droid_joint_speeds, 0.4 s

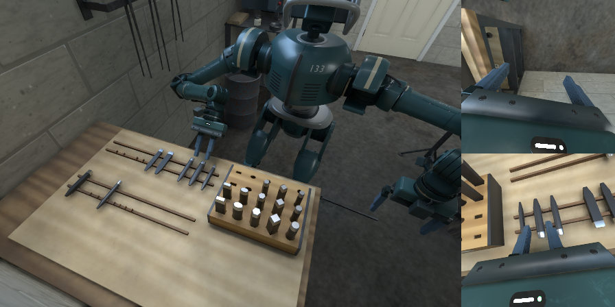R joints 42 49 -48 137 -148 87 54, 452 -166 75, 70 13 -70, 19 -98 0, 30. L joints 76 83 -64 109 93 -102 27, 379 420 114, 0 0 -100, 0 100 0, 110. Torso joints 288. Base. Camera 852 190 664, -58 -35 -74, -53 85 1

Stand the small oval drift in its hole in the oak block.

[-0.05, -0.01, -0.04, -0.06, -0.07, -0.08, -0.01, 0.72, 0.00, 0.00, 0.00, 0.00, 0.00, 0.00, 0.00, 0.00, 0.000, 0.000, 0.000, 0.000]
